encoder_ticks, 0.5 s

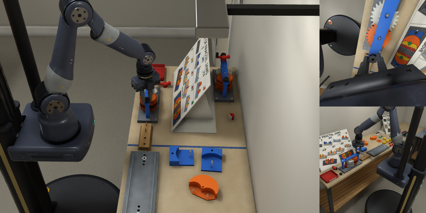R joints -25 28 104 1 48 82, 400 160 924, -1 0 -100, 84 54 -1, 24. Torso joints 505. Base. Camera 527 -1120 2022, -4 75 -67, 100 4 -2
1765,2371,3227,2054,2599,2980,24,505,0,0,2048

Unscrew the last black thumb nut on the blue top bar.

1766,2369,3228,2052,2591,2207,15,505,0,0,2048
